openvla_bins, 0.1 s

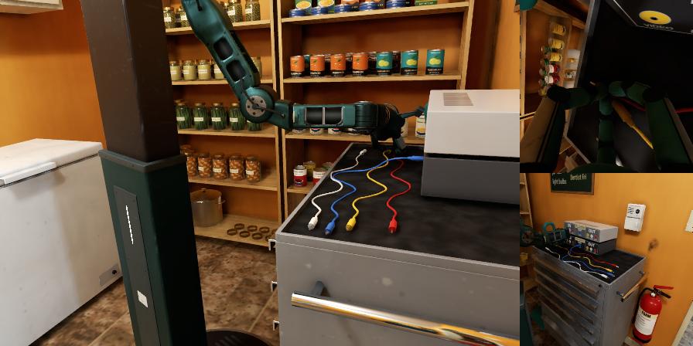R 398 -74 1131, 47 54 69, -46 82 -33, 5, tips 0 -8 147, 11 6 150, -11 6 150. Base. Camera 1272, -5 -95 -30

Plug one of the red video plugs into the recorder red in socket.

128 128 128 128 128 128 0 128 128 128 128 128 128 128 128 128 128 128 128
